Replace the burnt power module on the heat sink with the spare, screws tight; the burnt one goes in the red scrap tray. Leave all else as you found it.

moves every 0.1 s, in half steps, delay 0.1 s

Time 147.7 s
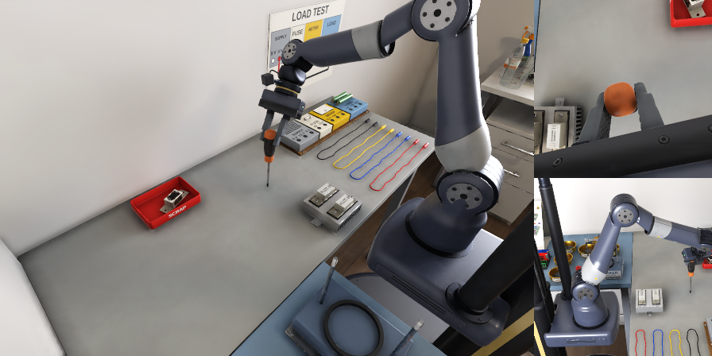C541 R507618421475586456413500550030e582529401

R504514505535500480500
R504514505536500478500
R504514505536500478500
R504514505536500478500
R504514505535500480500
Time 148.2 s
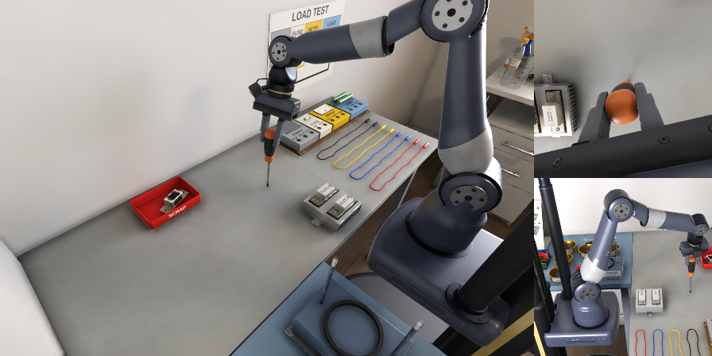C541 R508619422491598484413500550030e581527394

R504512505527500483500
hold
R505510503506500497500
R505510503
hold
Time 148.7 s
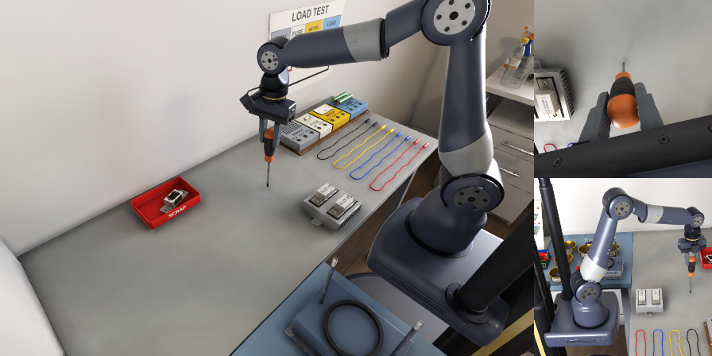C541 R508619422499600499414499550029e580527392

R504500502
R504478502501498498500
R508446497501494498500
R516416490500486500500
R529408479500472500500
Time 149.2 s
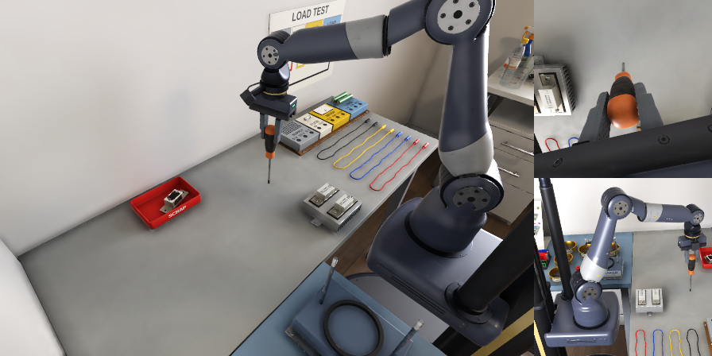C541 R509612422500600500412500547029e584525390

R544420467500456500500
R556444457499444502500
R565470453499436502500
R569488450498432499500
R570496448498432499500
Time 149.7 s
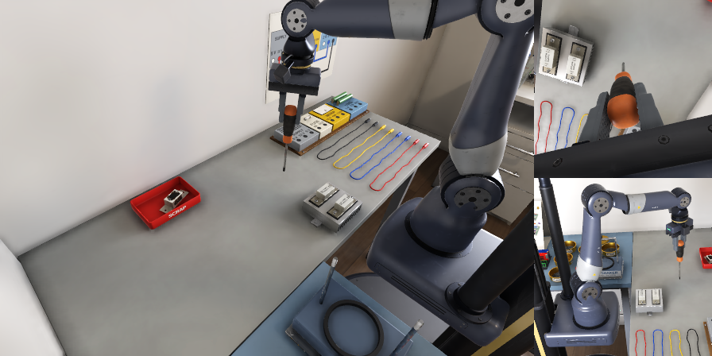C541 R523596411499600499400499500029e602519382

R570498448498432499500
R572498449498430499500
R570500448498430499500
R569500450498432499500
R567504449498432499500
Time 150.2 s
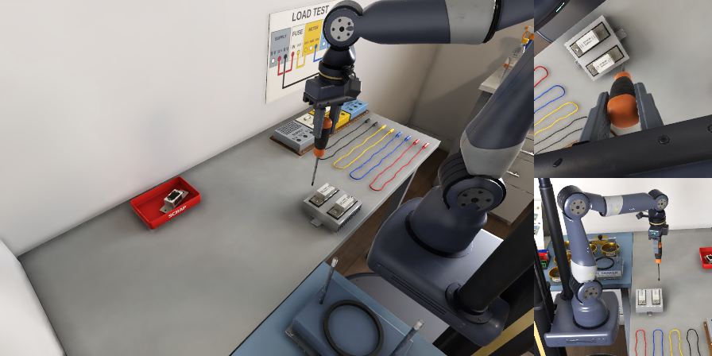C541 R542596397501600498421500439029e622517375

R562514455498438499500
R549524467498454499500
R527534483498474499500
R507530495
R500514500
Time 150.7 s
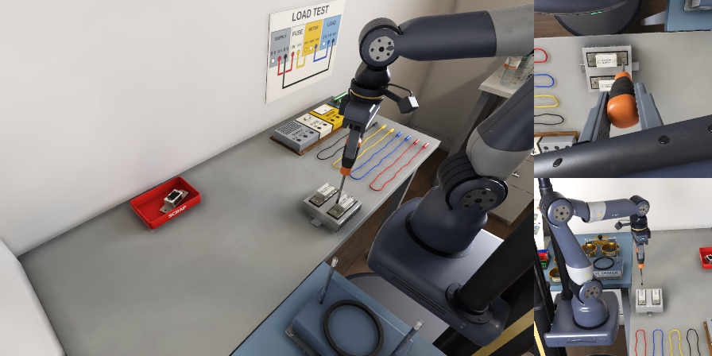C541 R554602388503600497453499412029e631518373

R502502501500500500500
hold
hold
hold
R499498502
R497500501
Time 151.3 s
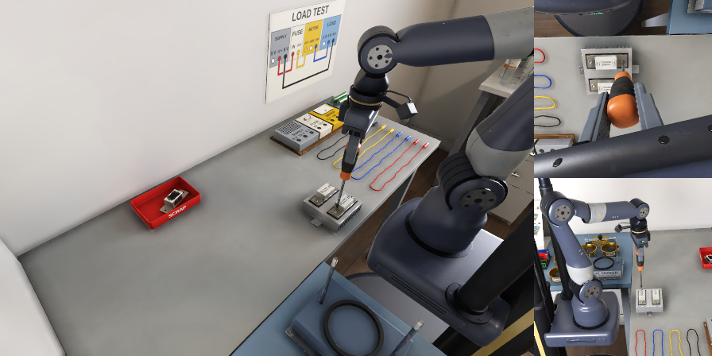C541 R554603388503600497453499412029e630518373

hold
hold
hold
R501512503
R503522504
R502522501
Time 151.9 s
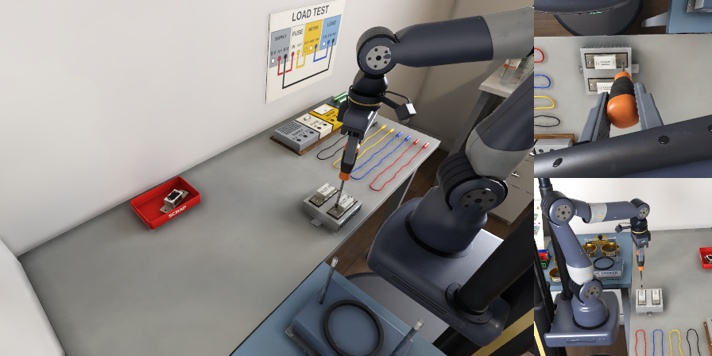C541 R553605388503600497453499412029e629518374

R502516501500508500500
R500508500500548500500
R502502501500592500500
R500502500500614500500
R500504500500618500500
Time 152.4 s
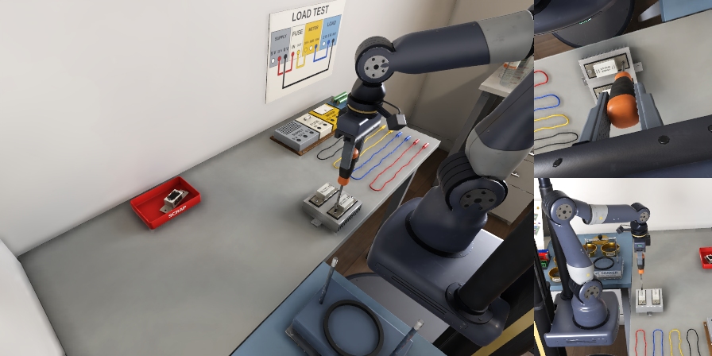C541 R553608388501600496418499442029e629518373

R499502502500616500500
R499502502500618500500
R499502502500618500500
R501502503500616500500
R501502503500616500500
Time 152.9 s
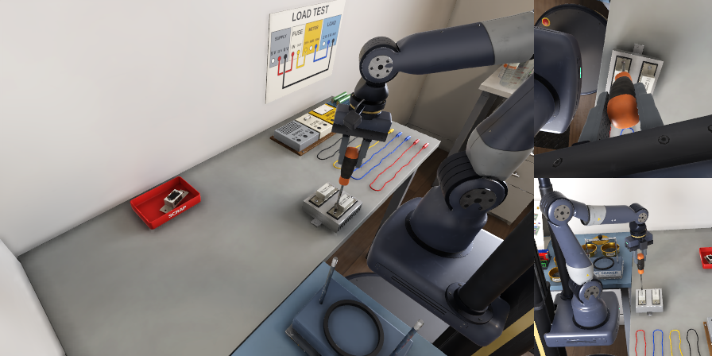C541 R553608388498600497411499546029e631518373

R501504503500618500500
R501502503500616500500
R501502503500618500500
R501504503500616500500
R501504503500620500500
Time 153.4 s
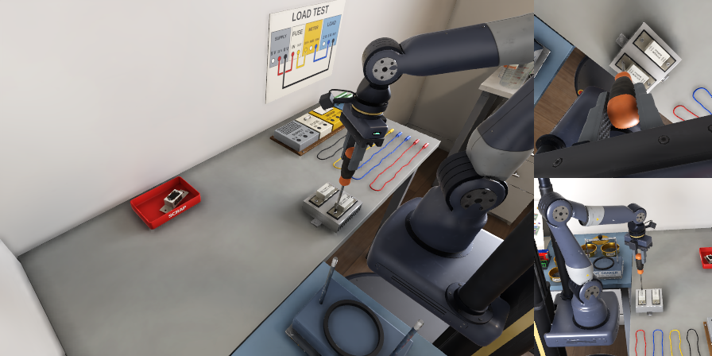C541 R553608388496600501500499600029e632518373

R501504503500616500500
R501504503500618500500
R501504503500618500500
R503504504500618500500
R503504504500618500500
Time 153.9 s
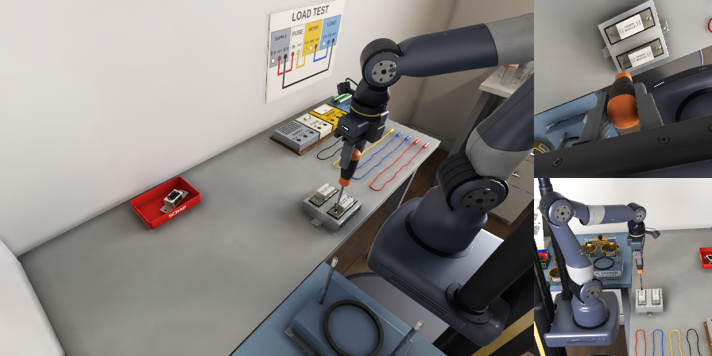C541 R553608388499600503589499546029e631518374

R503504504500618500500
R502504501500618500500
R502504501501618498500
R502504501500618500500
R502504501500616500500
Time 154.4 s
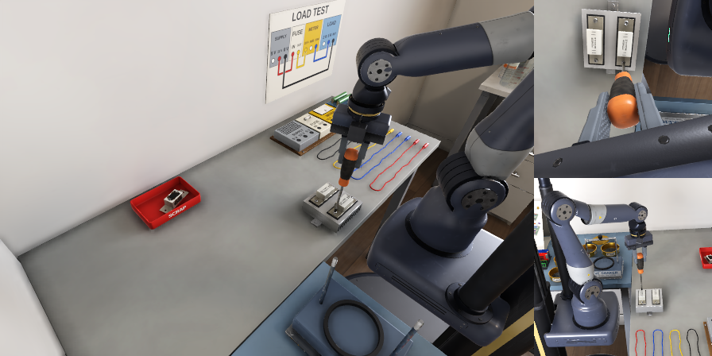C541 R553608388503600502582499442029e629518374

R502504501500618500500
R502504501500612500500
R502504501500568500500
R502504501500526500500
hold
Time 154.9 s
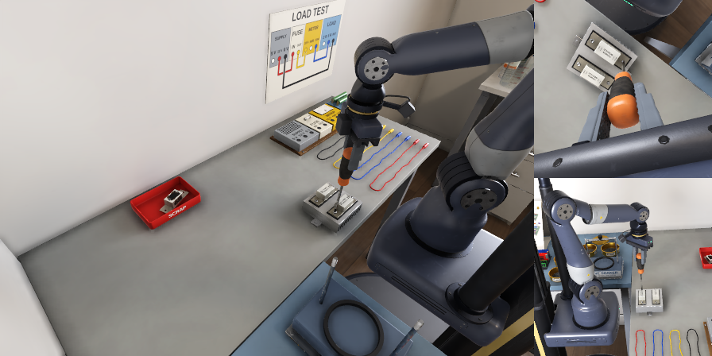C541 R553608388503600499511499401029e628518374

hold
R502496501
R502490501500492500500
R501490503500452500500
R501494503500410500500
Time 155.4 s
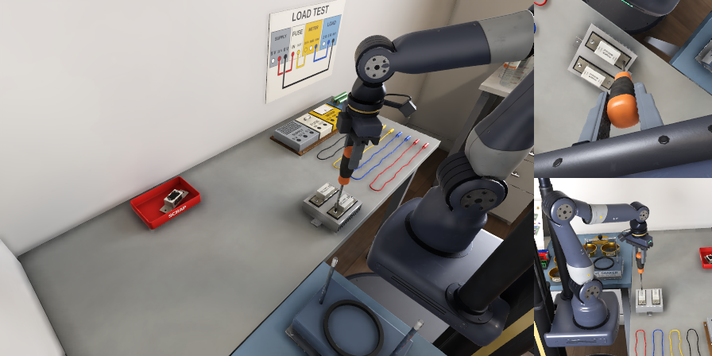C541 R554607388503600500525499403029e629518374

R499498502502392501500
R499498502502388501500
R499498502500386500500
R500500500500384500500
R502500501500386500500
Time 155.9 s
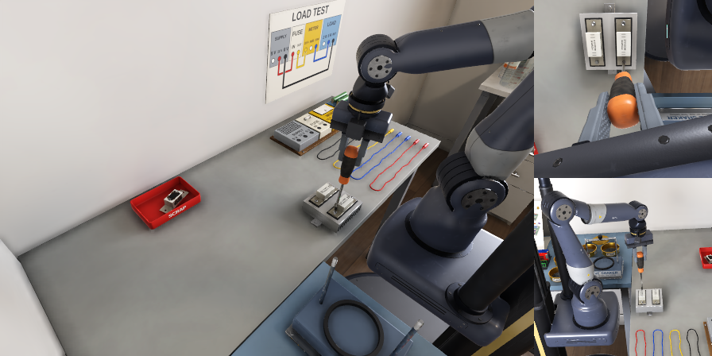C541 R553606388501600503596499473029e630518374

R502500501500386500500
R499498502500388500500
R499498502502386501500
R500498500502386501500
R500500500500386500500
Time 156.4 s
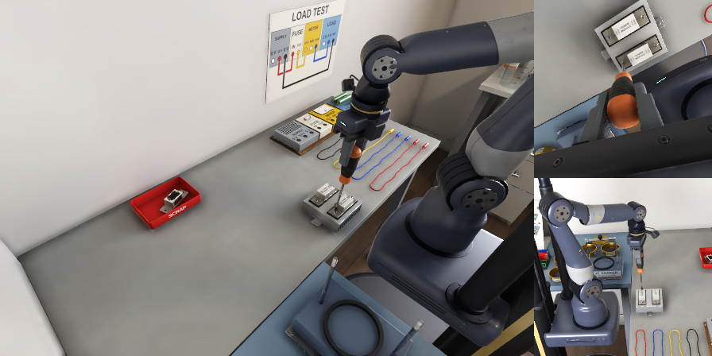C541 R553606388498600503570499571029e632518374

R500500500500384500500
R500500500502386501500
R500498500502386501500
R500498500501386498500
R502500501501386498500
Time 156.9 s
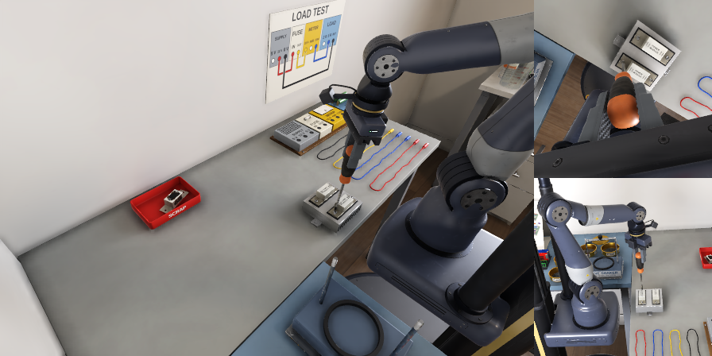C541 R553606388497600500471499596029e633518373

R502500501502384501500
R502500501502384501500
R503498499500386500500
R503498499500386500500
R502500501500394500500
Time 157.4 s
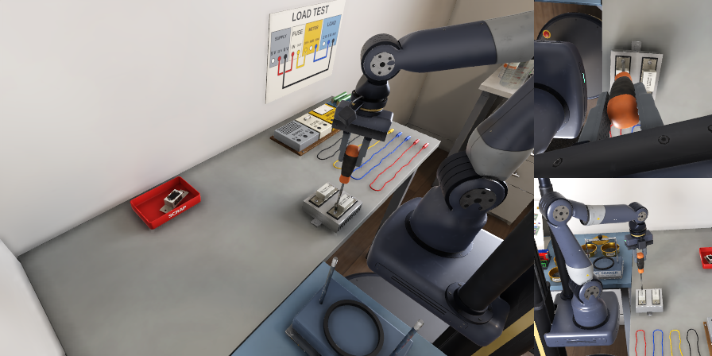C541 R553606388498600497402499520029e631518373

R500508500500434500500
R499512502500484500500
R502508501500544500500
R501502503500590500500
R501502503500610500500
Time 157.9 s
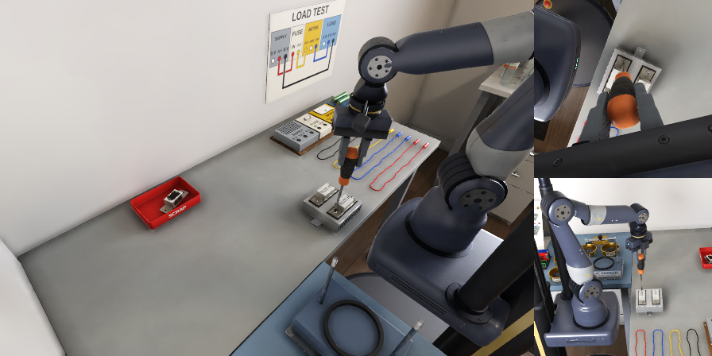C541 R553608388498600497403499524029e631518373

R499502502500616500500
R499502502500616500500
R501502503500616500500
R501502503500616500500
R501502503500616500500
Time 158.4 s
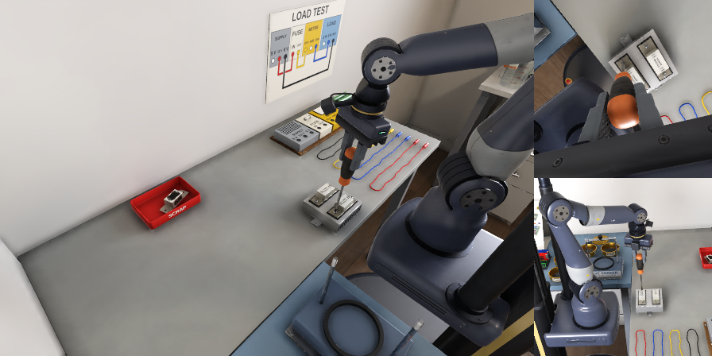C541 R553608388496600500474499597029e632518373

R501502503500616500500
R501502503500616500500
R501502503500614500500
R503502504500618500500
R504502502500616500500
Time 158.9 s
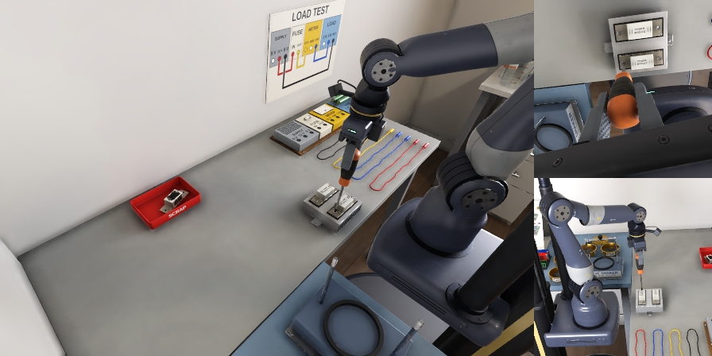C541 R553608388498600503573500568029e631518374

R504504502500614500500
R502504501500614500500
R502502501500616500500
R502504501500616500500
R501504503500614500500
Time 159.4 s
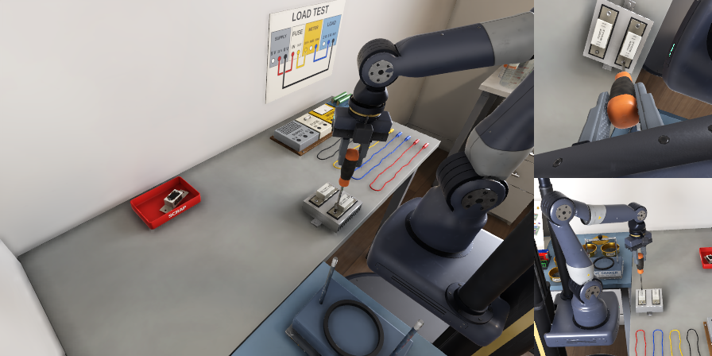C541 R553608388501600503595500469029e630518374

R502504501500616500500
R502502501500616500500
R502504501500616500500
R502504501500608500500
R502502501500570500500
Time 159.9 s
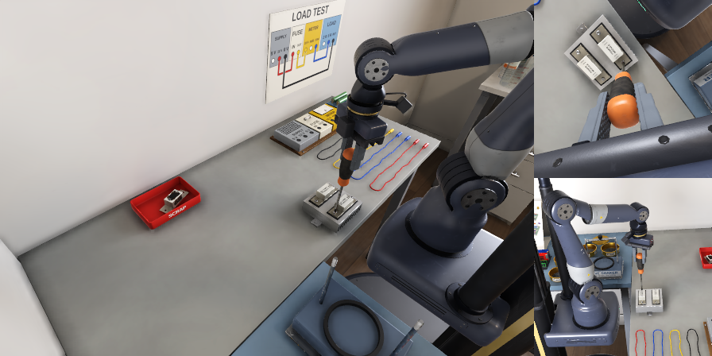C541 R553608388503600500521499402029e628518374

hold
hold
hold
R502496501
R502490501500494500500
R501490503500454500500
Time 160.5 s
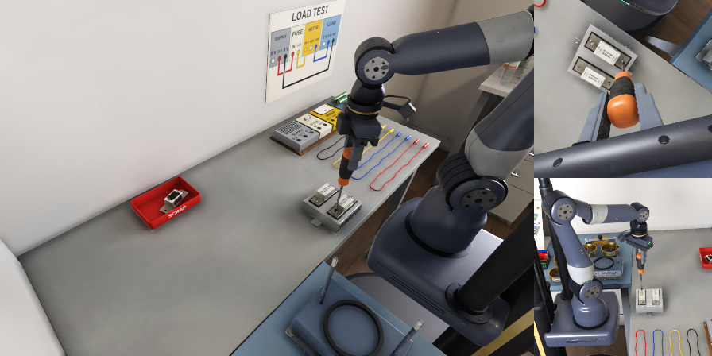C541 R553607388503600499512499401029e629518374

R501494503500410500500
R499498502502390501500
R499498502502386501500
R502498501500388500500
R502500501500388500500
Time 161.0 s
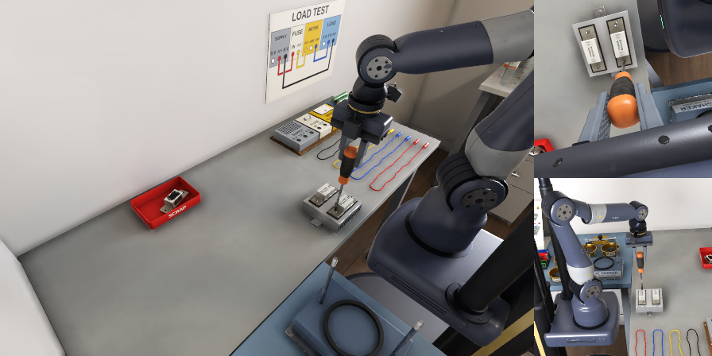C541 R553606388502600503589499454029e630518374

R499500502500388500500
R499500502500386500500
R500498500500386500500
R500498500502386501500
R500498500502386501500
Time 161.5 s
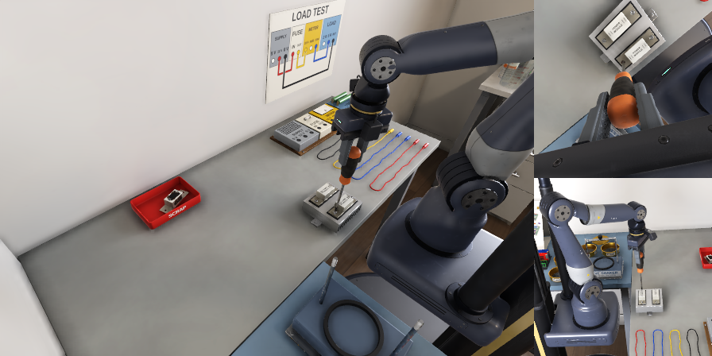C541 R553607388499600503584499555029e632518374

R500500500500386500500
R500500500500388500500
R500500500502384501500
R502498501502386501500
R502498501503386499500
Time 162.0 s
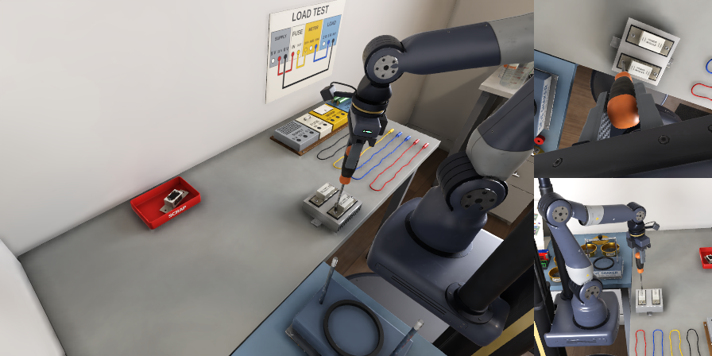C541 R553607388496600501492499600029e633519373

R500500500501386498500
R500500500500388500500
R502500501500386500500
R502498501502386501500
R502498501502384501500
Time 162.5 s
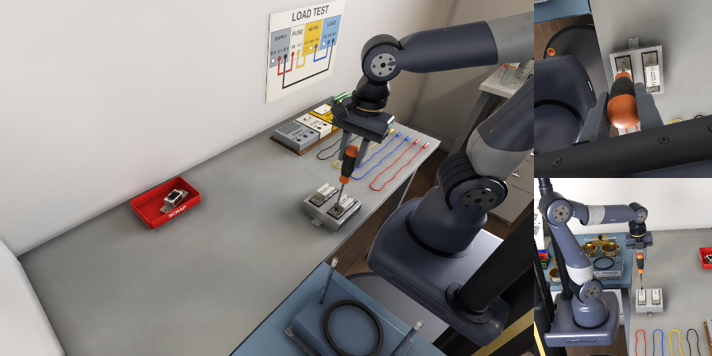C541 R553607388498600497408499540029e632518373

R502500501500394500500
R502506501500434500500
R500512500500486500500
R500510500500544500500
R501504503500590500500
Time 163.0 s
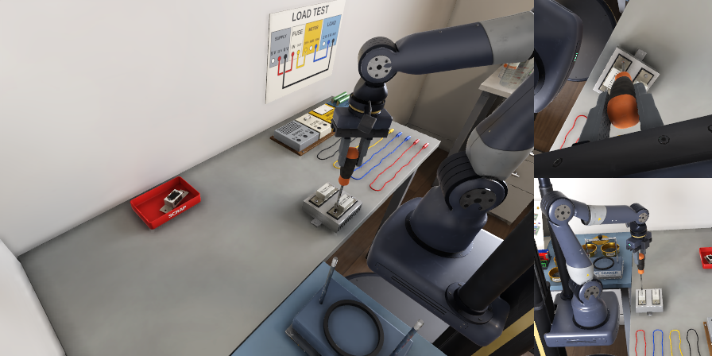C541 R553608388499600496400499506029e630518373

R501502503500610500500
R501502503500614500500
R499502502500616500500
R501502503500614500500
R501502503500614500500
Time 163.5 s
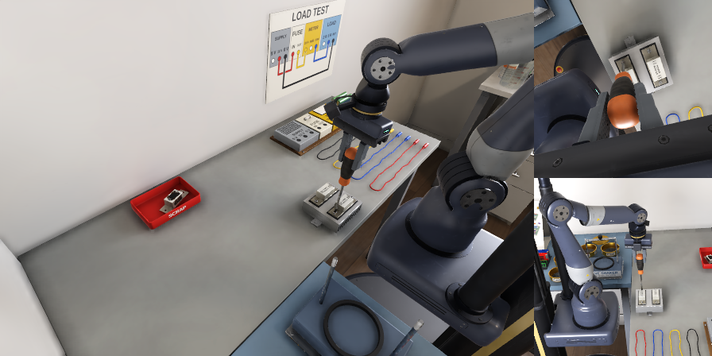C541 R553608388497600499454499589029e632518373

R501502503500616500500
R501502503500614500500
R501502503500616500500
R501502503500616500500
R501502503500616500500
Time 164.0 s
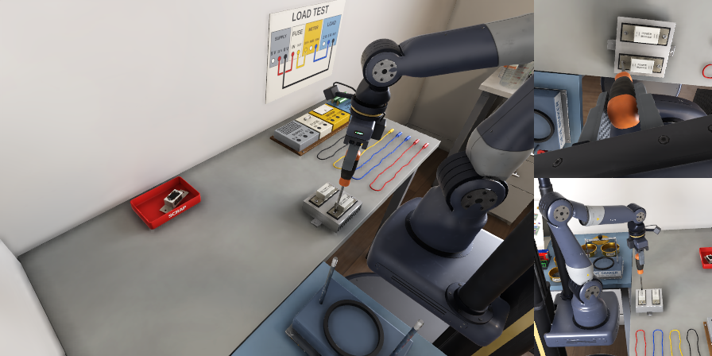C541 R553608388498600502556499583029e632518374

R503502504500618500500
R503502504500618500500
R504502502500614500500
R502502501501616498500
R502502501501614498500
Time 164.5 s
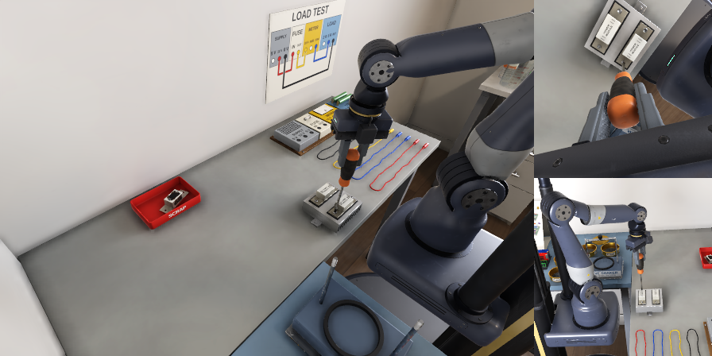C541 R553608388501600503600499491029e630518374

R502502501500616500500
R504502502500616500500
R502502501500616500500
R502502501500616500500
R502502501500608500500
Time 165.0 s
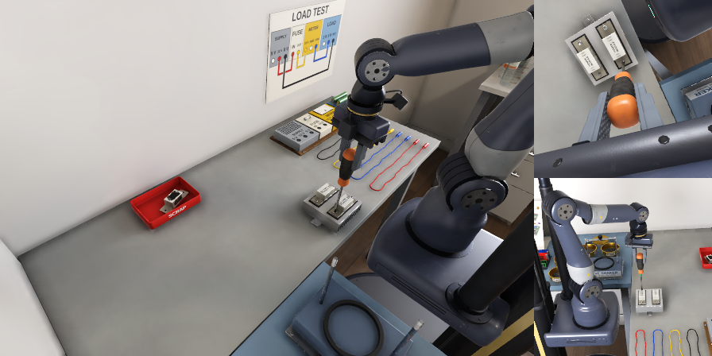C541 R553608388503600500539499408029e628518374

R502502501500568500500
hold
hold
hold
R502496501
R502490501500494500500
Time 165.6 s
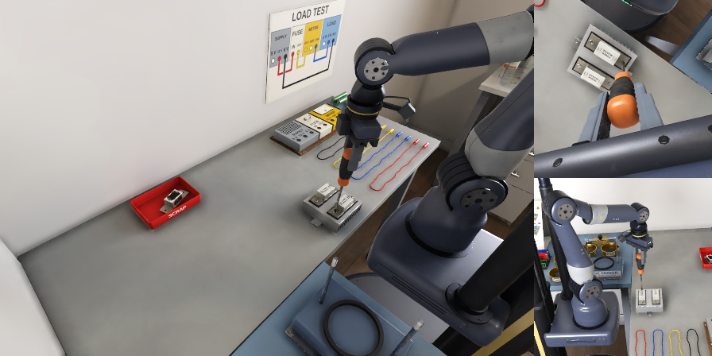C541 R553608388503600499510499401029e629518374

R501488503500454500500
R501494503500410500500
R499498502502390501500
R499500502502386501500
R502500501500388500500
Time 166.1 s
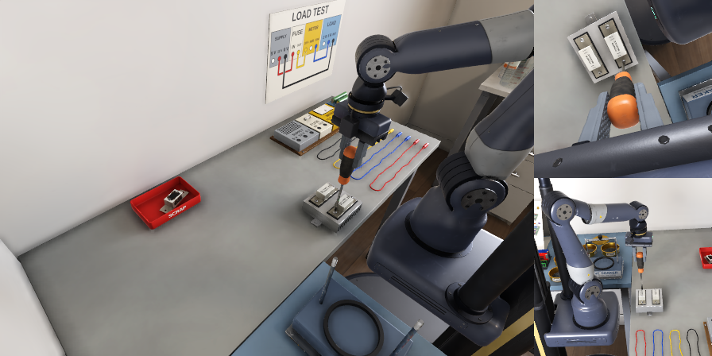C541 R553607388502600502576500436029e630518374

R502500501500386500500
R499498502500388500500
R499498502500388500500
R499500502502386501500
R500500500502384501500
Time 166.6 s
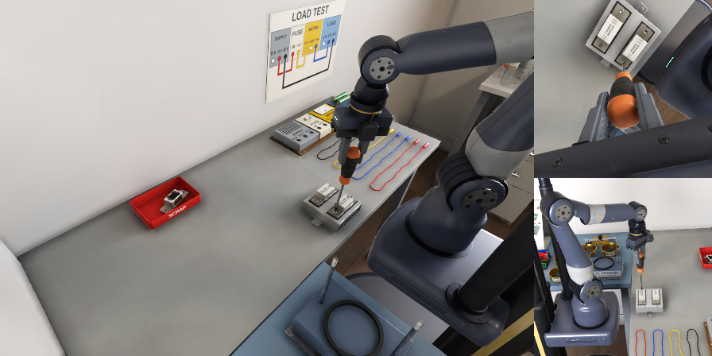C541 R553607388499600503593499536029e631518374

R500498500500386500500
R500498500500386500500
R500500500502386501500
R500500500502386501500
R502498501501386498500
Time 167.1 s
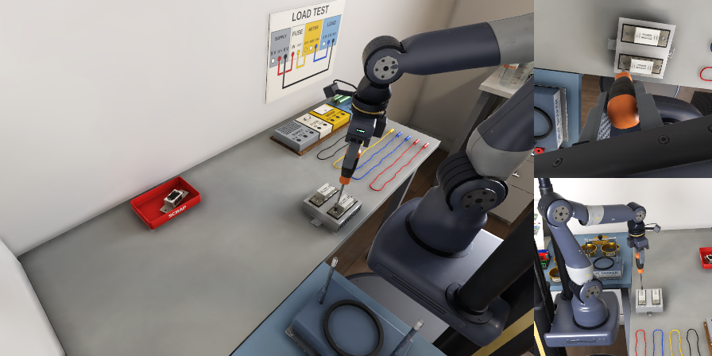C541 R553607388496600501513499599029e633518373

R502498501501386498500
R500500500502388501500
R500500500502384501500
R503500499500384500500
R502498501500386500500
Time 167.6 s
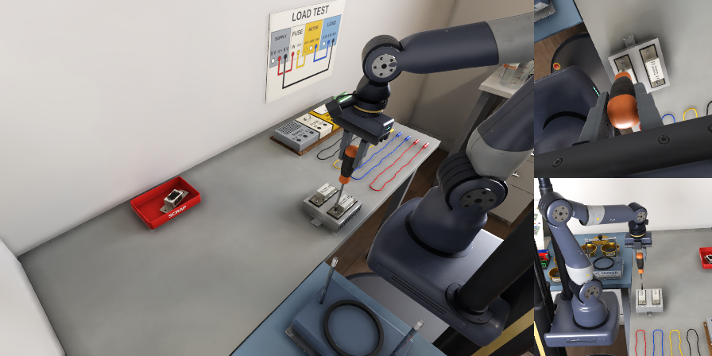C541 R553607388497600498419499559029e632518373

R502498501502386501500
R502500501502394501500
R502506501500434500500
R502512501500484500500
R500510500500542500500
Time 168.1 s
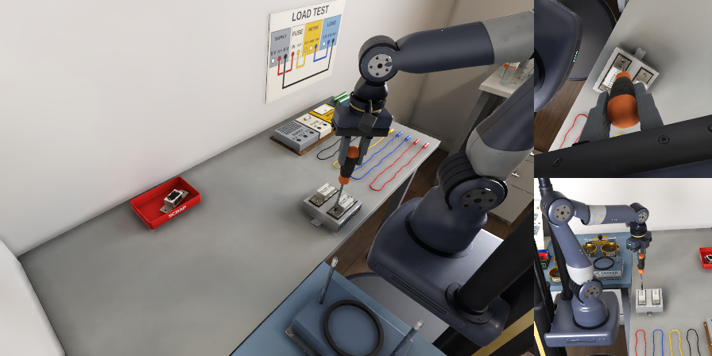C541 R553608388499600496400499493029e630518373

R499504502500590500500
R499502502500610500500
R501502503500614500500
R501502503500618500500
R501502503500618500500
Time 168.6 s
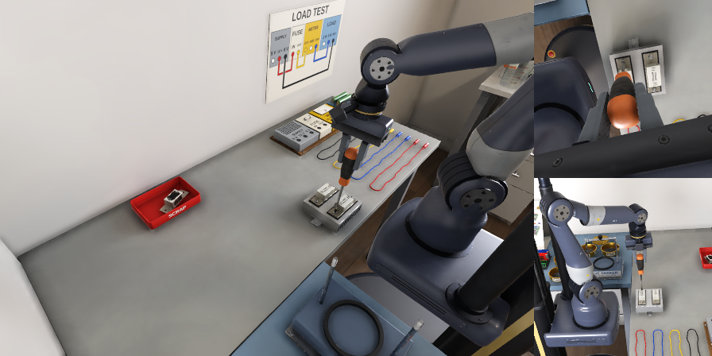C541 R553608388497600498437499577029e631518373

R501502503500616500500
R501502503500616500500
R501502503500616500500
R501502503500616500500
R501502503500616500500
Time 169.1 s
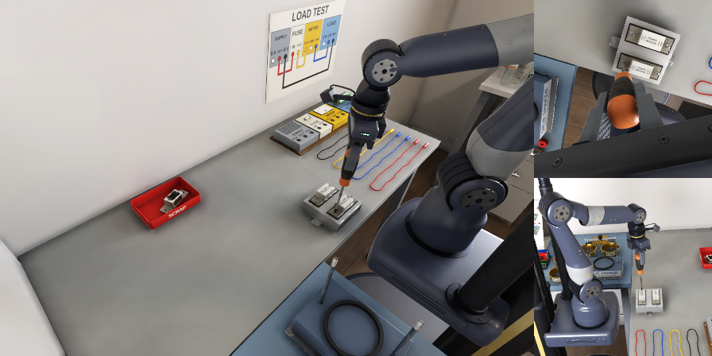C541 R553608388497600502537500593029e632518373

R501502503500616500500
R501502503500614500500
R503502504500616500500
R504502502500616500500
R502502501501618498500
